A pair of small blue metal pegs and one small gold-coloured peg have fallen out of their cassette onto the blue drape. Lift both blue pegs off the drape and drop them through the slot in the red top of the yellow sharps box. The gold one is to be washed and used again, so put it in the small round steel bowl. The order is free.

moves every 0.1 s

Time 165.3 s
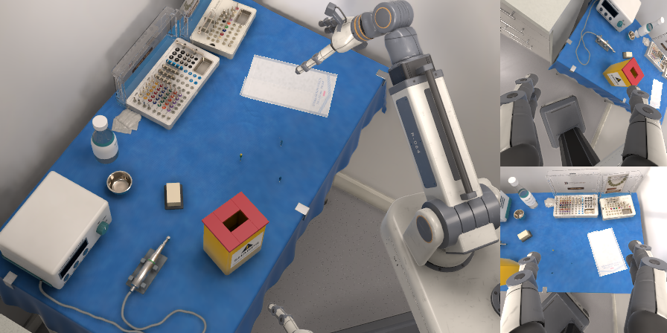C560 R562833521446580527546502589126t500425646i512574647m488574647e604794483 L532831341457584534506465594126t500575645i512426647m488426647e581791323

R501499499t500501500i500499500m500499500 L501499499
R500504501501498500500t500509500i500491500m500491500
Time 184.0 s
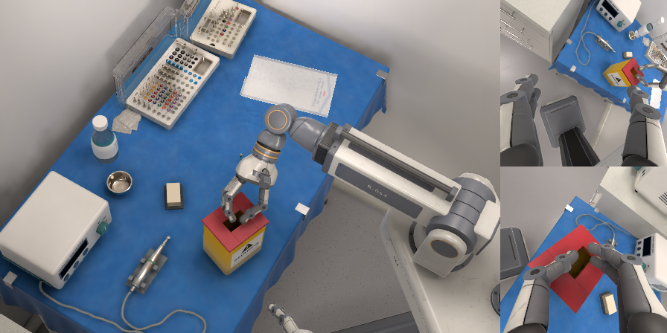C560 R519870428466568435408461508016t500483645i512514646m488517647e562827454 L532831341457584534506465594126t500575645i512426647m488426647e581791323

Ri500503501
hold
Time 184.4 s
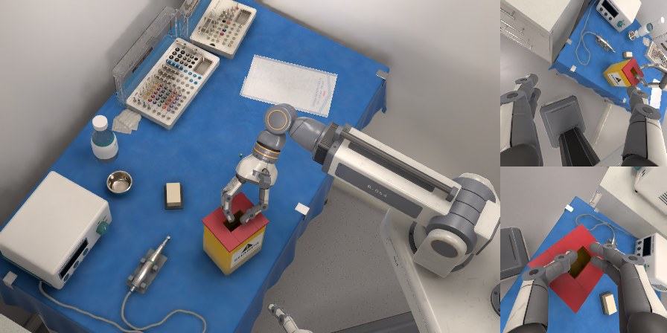C560 R519870428466568435408461508018t500482645i512517646m488518647e562827454 L532831341457584534506465594126t500575645i512426647m488426647e581791323

R502492511500503500500
R504486523500508500500
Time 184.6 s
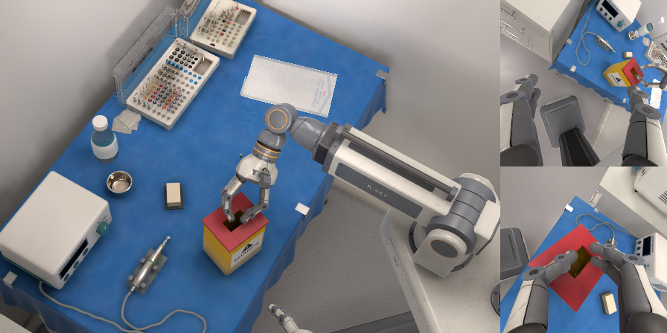C560 R519869429465568436408461509018t500482645i512517646m488518647e562827455 L532831341457584534506465594126t500575645i512426647m488426647e581791323

R507487538500512500500
R510494547500514500500
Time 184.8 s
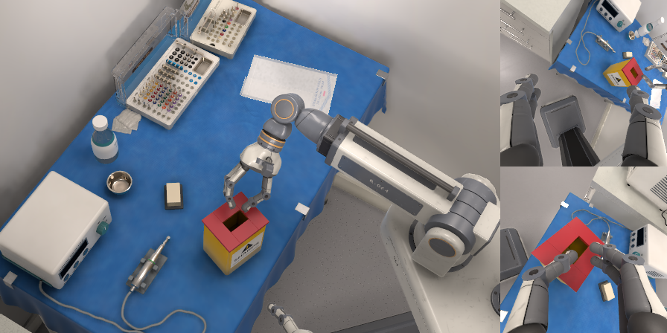C560 R520866437459568439409461517018t500482645i512517646m488518647e566825459 L532831341457584534506465594126t500575645i512426647m488426647e581791323

R512503553501516500500
R513511553501516500500
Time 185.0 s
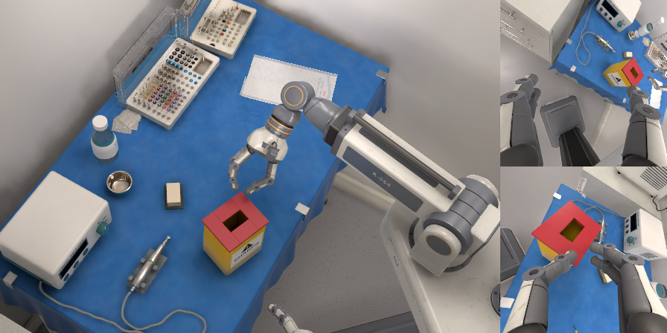C560 R522867448453568444412461527018t500482645i512517646m488518647e570825466 L532831341457584534506465594126t500575645i512426647m488426647e581791323

R514517552500516500500
R515520551500516500500
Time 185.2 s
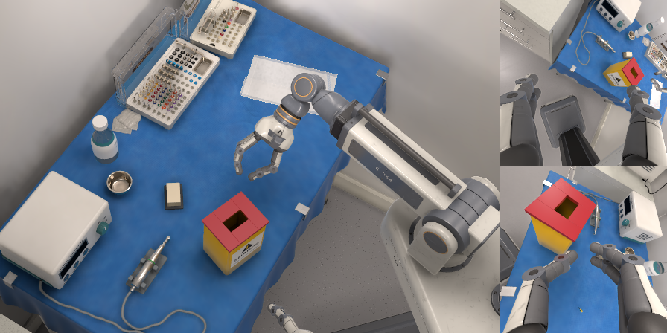C560 R525870459447568449415461537018t500482645i512517646m488518647e575828472 L532831341457584534506465594126t500575645i512426647m488426647e581791323

R515523549501517500500
R514527547501517500500
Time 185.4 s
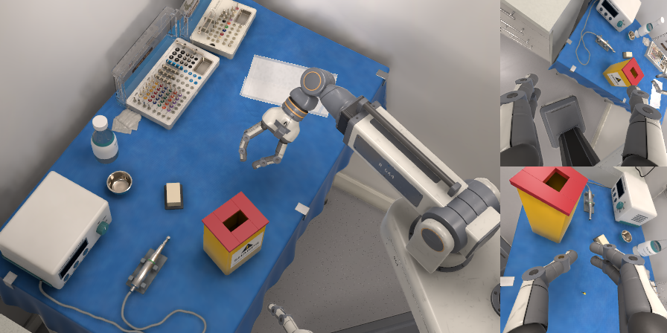C560 R528875470441568456421461546018t500482645i512517646m488518647e580832477 L532831341457584534506465594126t500575645i512426647m488426647e581791323

R514531544501517500500
R513533542501516500500
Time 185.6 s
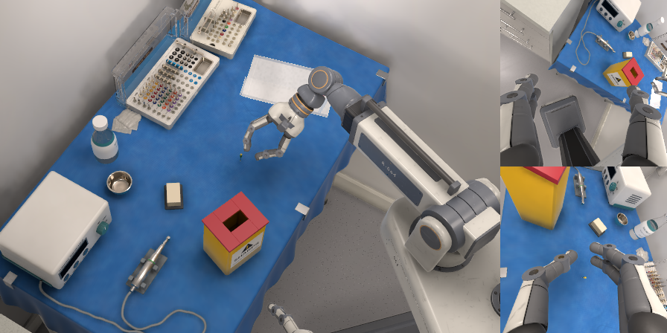C560 R531882480436568464427461556018t500482645i512517646m488518647e584837481 L532831341457584534506465594126t500575645i512426647m488426647e581791323

R510536537501515500500
R507537531501515500500
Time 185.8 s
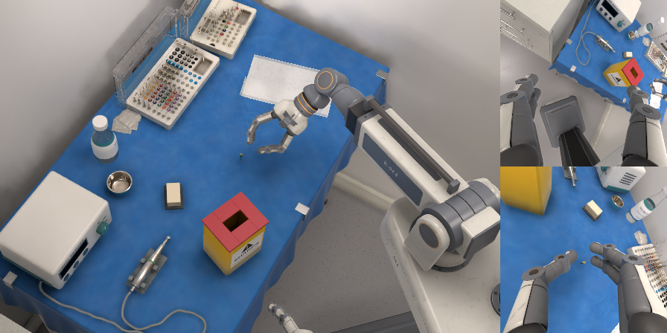C560 R533890488432568471433460563018t500482645i512517646m488518647e587843484 L532831341457584534506465594126t500575645i512426647m488426647e581791323

R503532520501513500500
R501524511501509500500
